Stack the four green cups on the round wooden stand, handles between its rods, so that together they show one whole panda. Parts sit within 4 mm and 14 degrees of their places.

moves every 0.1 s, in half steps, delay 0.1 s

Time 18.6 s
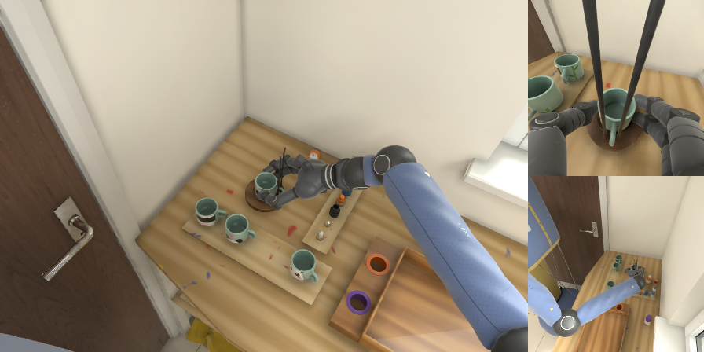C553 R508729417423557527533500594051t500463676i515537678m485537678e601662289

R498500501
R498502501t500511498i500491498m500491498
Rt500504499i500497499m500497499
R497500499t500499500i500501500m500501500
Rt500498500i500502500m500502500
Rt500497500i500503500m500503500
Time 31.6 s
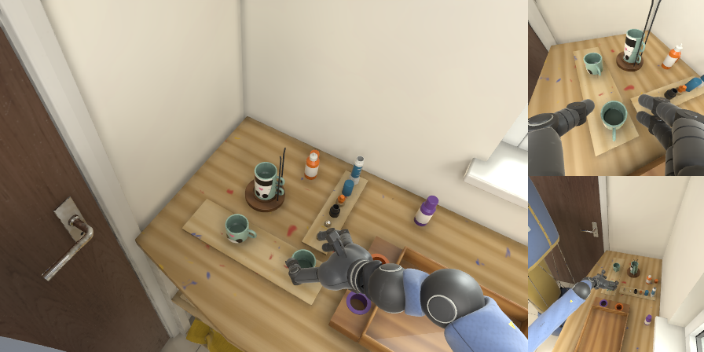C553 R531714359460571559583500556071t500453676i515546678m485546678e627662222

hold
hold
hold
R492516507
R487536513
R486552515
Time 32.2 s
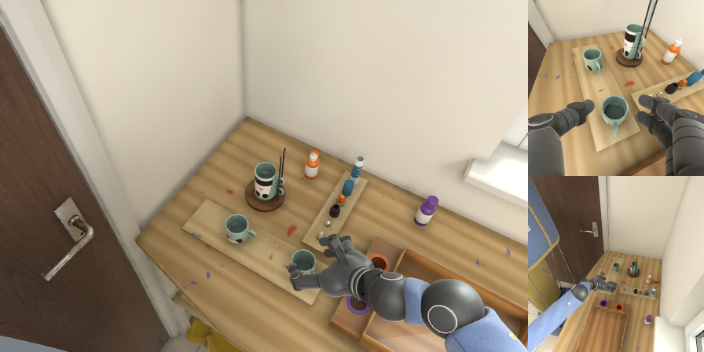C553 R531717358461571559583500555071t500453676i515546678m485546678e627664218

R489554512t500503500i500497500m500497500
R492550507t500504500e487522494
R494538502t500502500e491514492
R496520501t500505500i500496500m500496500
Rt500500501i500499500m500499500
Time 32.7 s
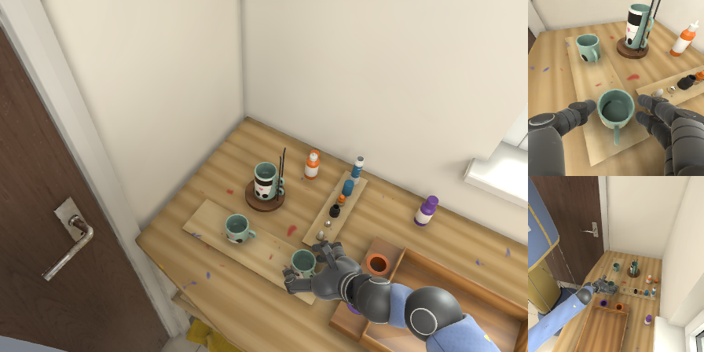C553 R529729360461571559583500555066t500456676i515544678m485544678e622671219

Rt500499500
Rt500498500i500501500
Rt500505500i500496500m500496500
Rt500505500i500495500m500495500
Rt500505500
Rt500505500i500495500m500495500
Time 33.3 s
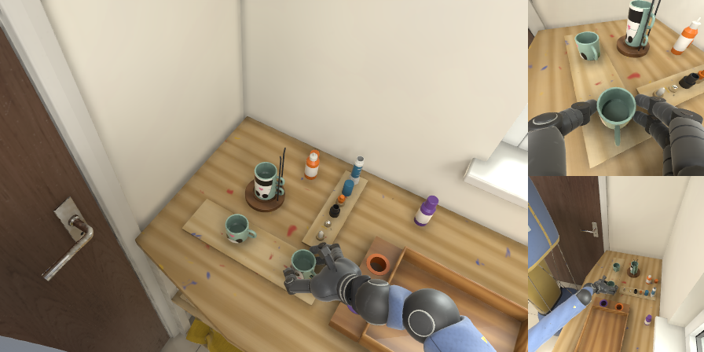C553 R529731360461571559583500555057t500460677i515539678m485539678e622671218

Rt500505500i500495500m500495500
Rt500499500i500495500m500501500
Rt500503499i500498500m500498500
Rt500510498i500495499m500494499
Rt500516496i500491498m500489498
R497498499t500516496i500490497m500489497
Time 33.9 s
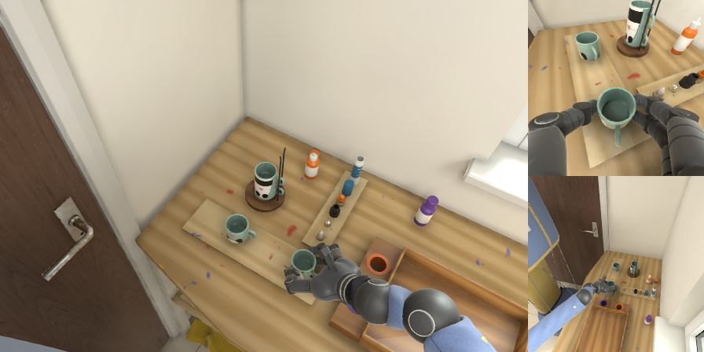C553 R529731360461571559583500555052t500462677i515536678m485537678e622671218

Rt500516496i500488497m500487497
hold
hold
R498476501
R498450501
R497422503
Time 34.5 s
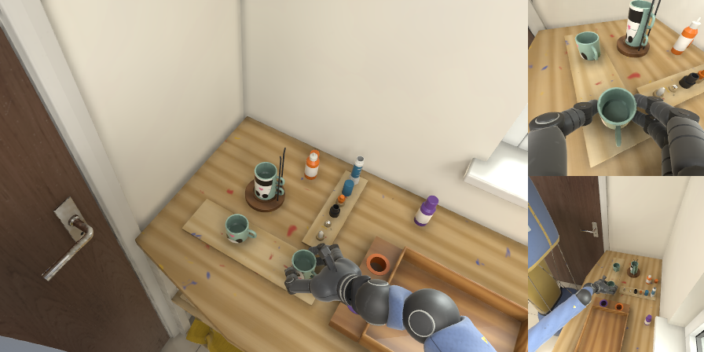C553 R529731360461571559583500555050t500463676i515535678m485537678e622671219

R494404506500498500500e525454532
R487396519500494500500e525446553
R481396531500492500500
R475402546500488500500
R470410558497486499500
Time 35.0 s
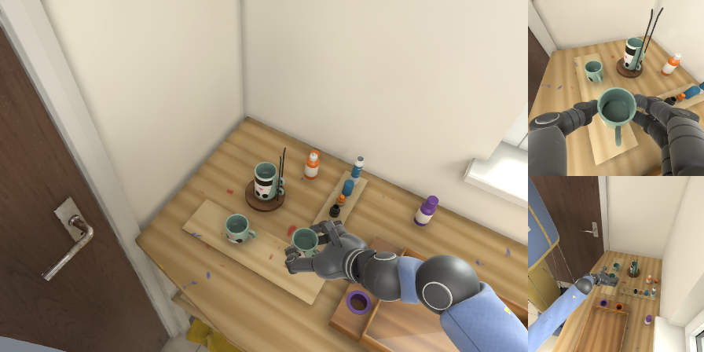C553 R527707364459570558582500557050t500463676i515535678m485537678e628661229

R467418565497484499500
R462424571500482500500e493456603
R459430576500482500500e489456602
R459436581500482500500
R455446588500480500500
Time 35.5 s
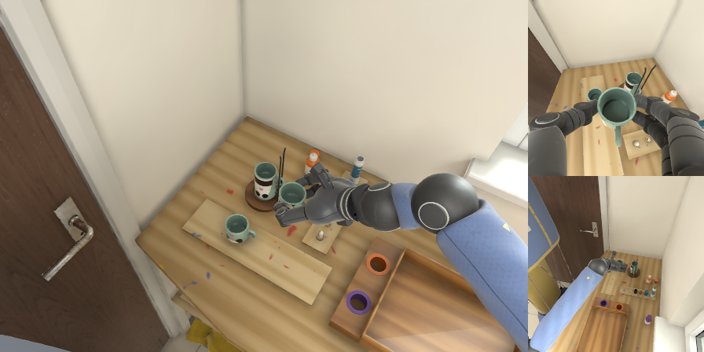C553 R519686381452571551573500568050t500463676i515535678m485537678e627650256

R454460591502478499500
R450474594501478497500
R450486594501478497500e453472601
R452496593500480500500e450474594
R458506583500482500500
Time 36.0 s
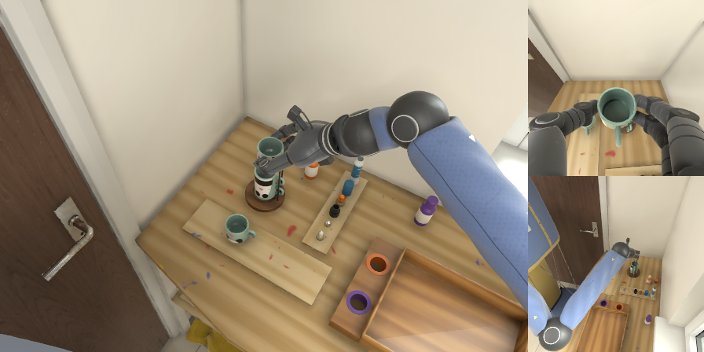C553 R507678405443571541558500582050t500463676i515535678m485537678e616642285

R467508565502486499500
R476508543502490499500
R488504521
hold
hold
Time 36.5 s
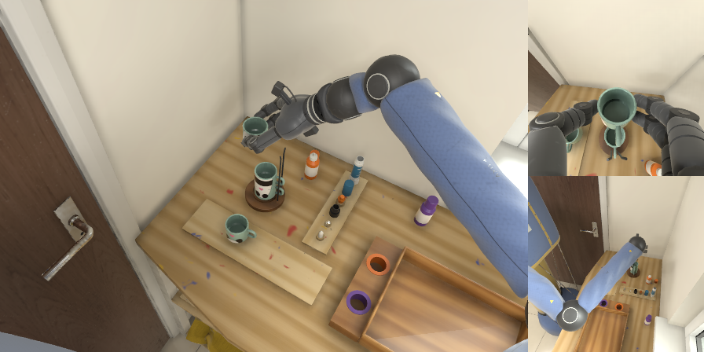C553 R500680420438571534548500588050t500463676i515535678m485537678e607638299

hold
R510508493
R524518488
R532530483
R529542486
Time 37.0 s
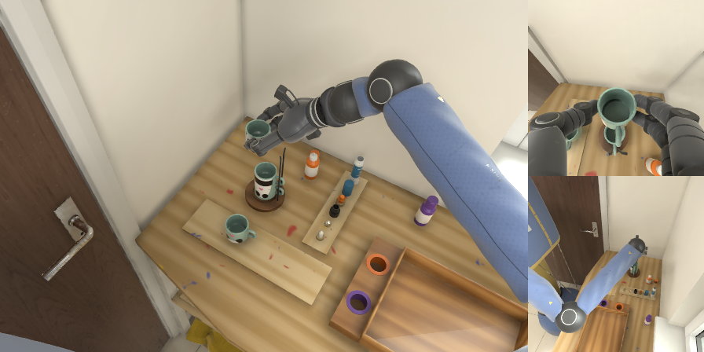C553 R503682419438571534548500588050t500463676i515535678m485537678e608640297

R516562491e503528478
R503574497e495534485
R498572501e491534490
R497564499e491532490
R497542499
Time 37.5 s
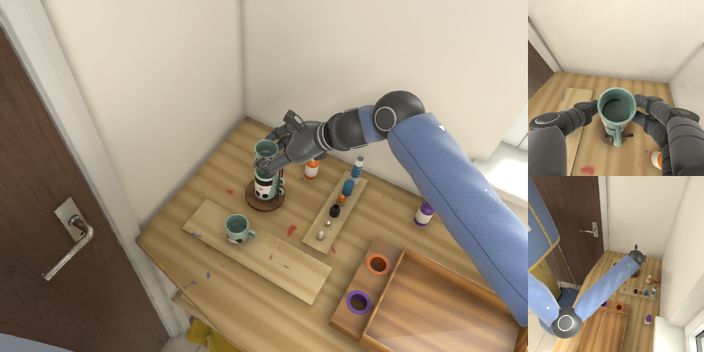C553 R507698417438571534548500588050t500463676i515535678m485537678e608647292

R497526499
R498516501
R498512501
R497506499
R497500499
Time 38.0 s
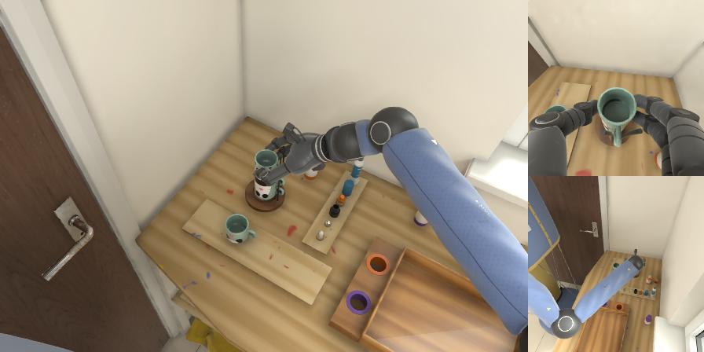C553 R507706417438571534548500588050t500463676i515535678m485537678e607651291

hold
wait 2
R497500499t500511497i500491498m500491498
Rt500504499i500497499m500497499
Rt500499500i500501500m500501500
Rt500498500i500502500m500502500
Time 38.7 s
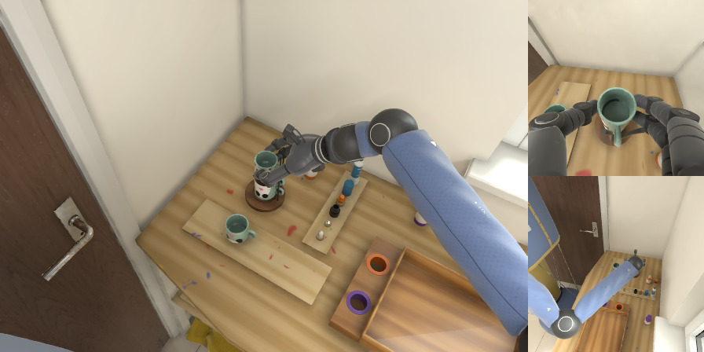C553 R507706417438571534548500588052t500462676i515536678m485538678e607651290

Rt500497500i500503500m500503500
R496498501t500496500i500504500m500504500
Rt500492500i500508500m500508500
Rm500506500
R497498499
hold
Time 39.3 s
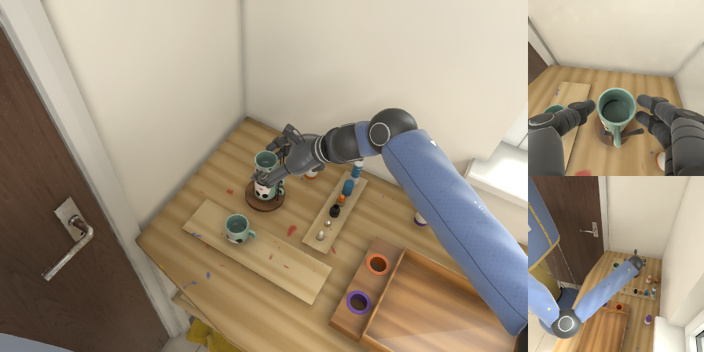C553 R507707417438571534548500588069t500454676i515544678m485545678e607651291

hold
hold
R497476499
R497450499
R498422501
R495406497e514452517
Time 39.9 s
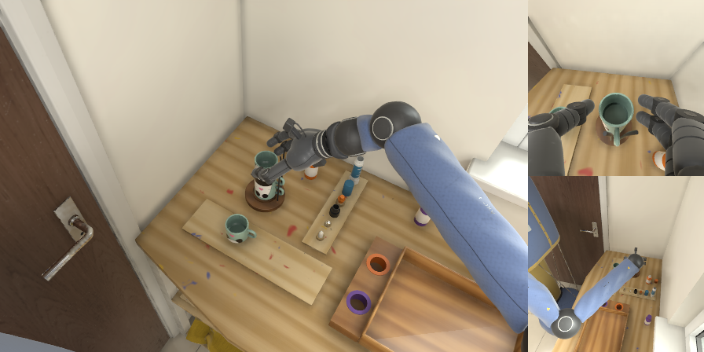C553 R507700417438571534548500588070t500453676i515545678m485546678e608649291

R492396488e517446513
R488400475e518454505
R474428445e520478485
R463462419
R458500409
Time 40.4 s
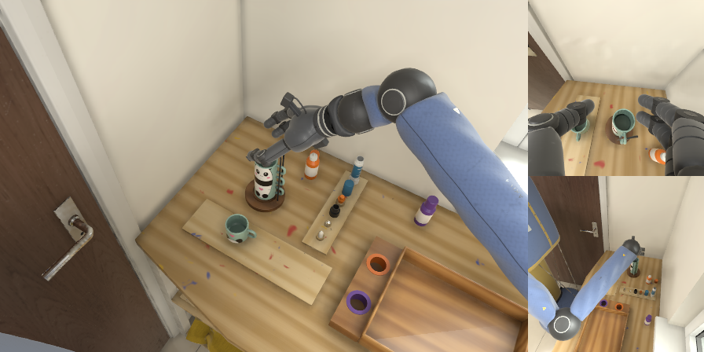C553 R504678409438571535549499587070t500453676i515545678m485546678e612639292

R462532414
R466564429
R475586449
R479598463e497560457
R483600468500500500500e495556458
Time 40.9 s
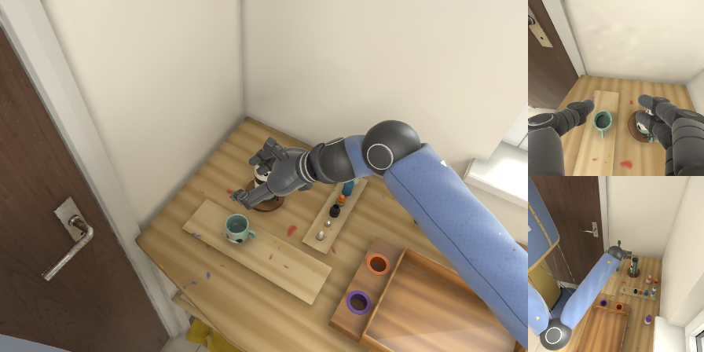C553 R496692391438571534548500588070t500453676i515545678m485546678e615650280

R486596469e494554456
R486588471
R489568478
R491546486
R496522493
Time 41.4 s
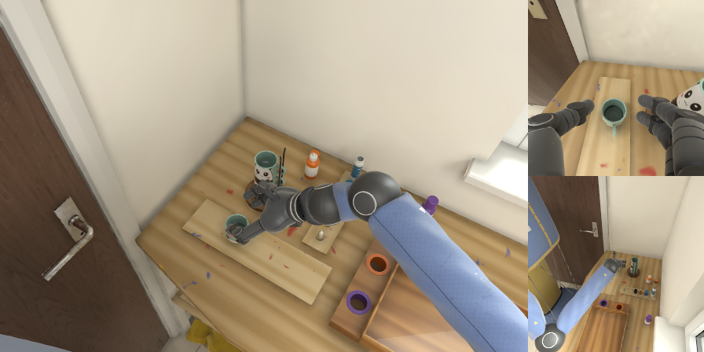C553 R493714384438571534548500588070t500453676i515545678m485546678e612663271

R497508497
hold
hold
R490516503
R483538507
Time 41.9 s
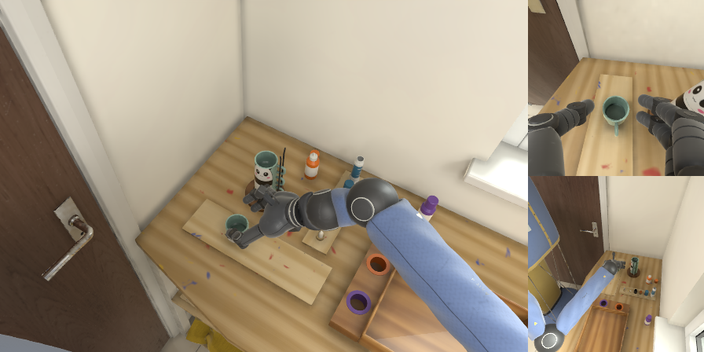C553 R493716383438571535549499587070t500453676i515545678m485546678e612665269

R480554511500498500500
R484554509t500503500i500498500m500497500
R490548503t500504500i500497500e489518497
R494538500t500502500i500498500
R498520501t500505500i500496500m500496500
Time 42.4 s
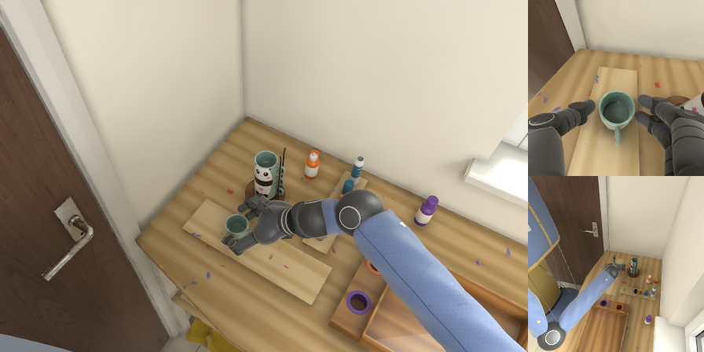C553 R490729385438571534547500588066t500455676i515544678m485544678e607671270

R497508499t500500501i500499500m500499500
Rt500499500
Rt500498500i500501500m500501500
Rt500505500i500496500m500496500
Rt500505500i500495500
Rt500505500m500495500
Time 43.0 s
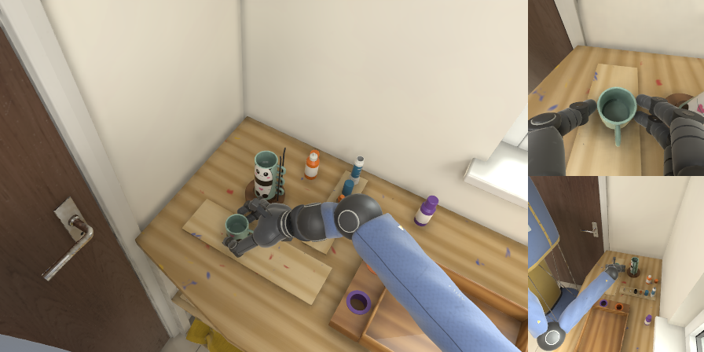C553 R490731385438571534548500588060t500458677i515541678m485541678e607673269

Rt500505500i500495500m500495500
Rt500505500i500495500m500495500
Rt500500499i500495500m500501500
Rt500504499i500498500m500498500
Rt500510498i500494499m500493499
Rt500516497i500491498m500489498
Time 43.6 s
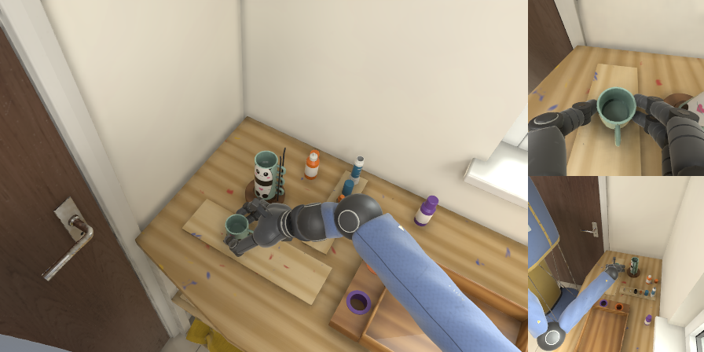C553 R490731385438571534548500588053t500461677i515536678m485538678e607673269

Rt500516496i500489497m500489497
Rt500516496i500488497m500487497
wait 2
R497476499
R498452501
R499426504
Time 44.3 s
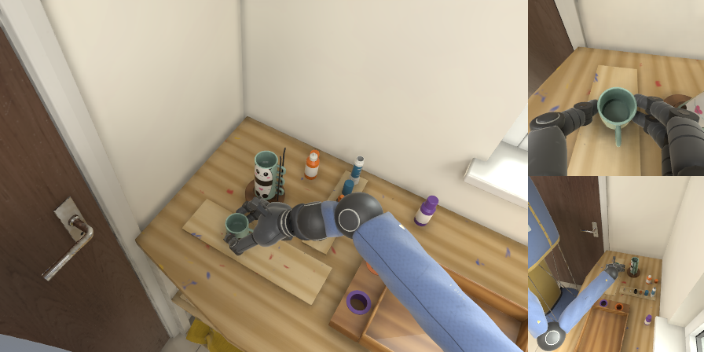C553 R489730385438571534548500588050t500463677i515536678m485537678e607672269

R501408508e517454526
R501396515e517444534
R503396522e515442539
R504400526e511444541
R506398532e509442541
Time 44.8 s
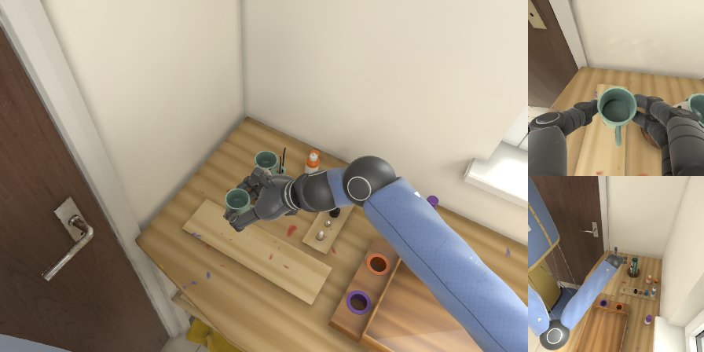C553 R491705388438571534548499588050t500463677i515536678m485537678e611661276

R509402541e504440545
R513410553
R518424568
R520442580
R522466587
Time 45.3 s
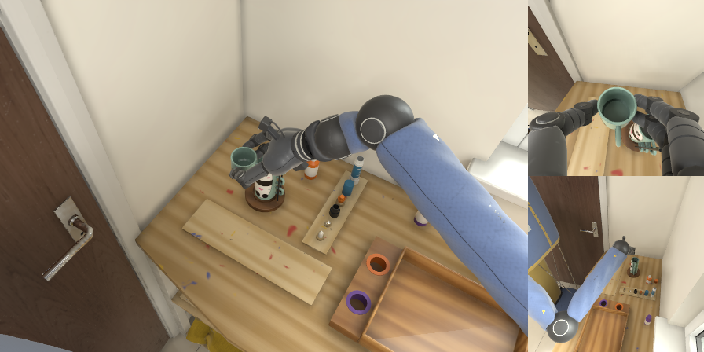C553 R495682402438571534548500588050t500463677i515536678m485537678e611646288

R521484584
R517494566e484476535
R510498545
R505500522
hold
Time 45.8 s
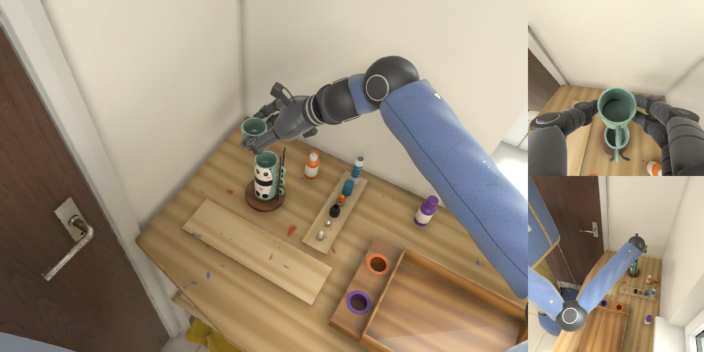C553 R500680419438571534547500588050t500464676i515536678m485537678e607639299

R497498499
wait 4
R496498499
hold
hold
R511508494
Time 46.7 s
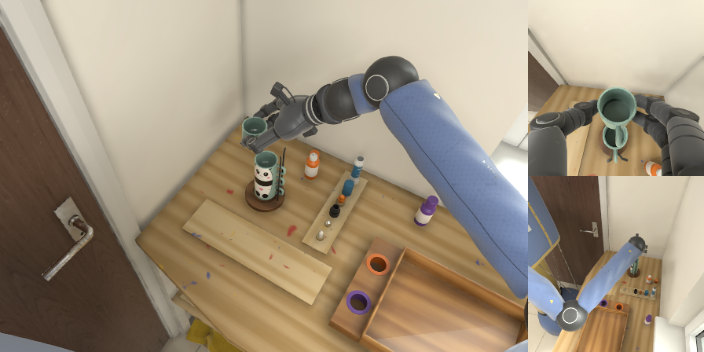C553 R500680420438571534548500588050t500463677i515536678m485537678e606639299

R524518490
R533528485
R531534486
R518542490
R503542497
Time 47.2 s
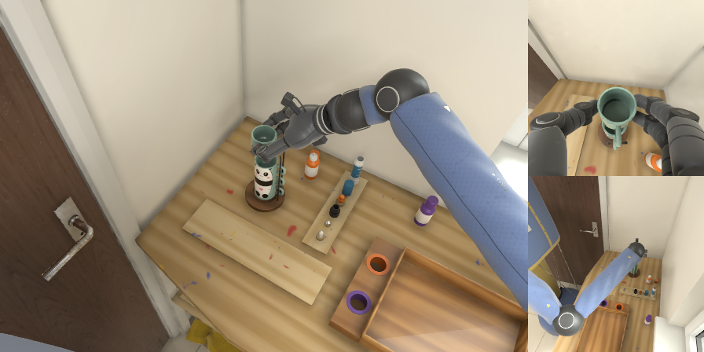C553 R506686417438571534548500588050t500463677i515536678m485537678e609642294

R498534501
R498522501
R497516499
R497512499
hold
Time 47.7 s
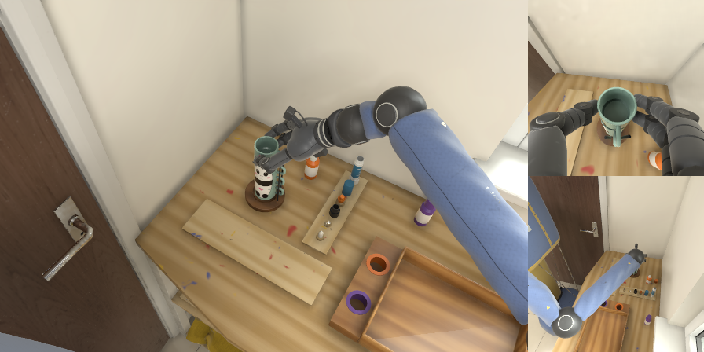C553 R507694417438571534548500588050t500463677i515536678m485537678e608646292

R498500501
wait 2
R497498499
Rt500512497i500491498m500491498
Rt500504499i500497499m500497499
Rt500499500i500501500m500501500
Rt500498500i500502500m500502500
Rt500497500i500503500m500503500
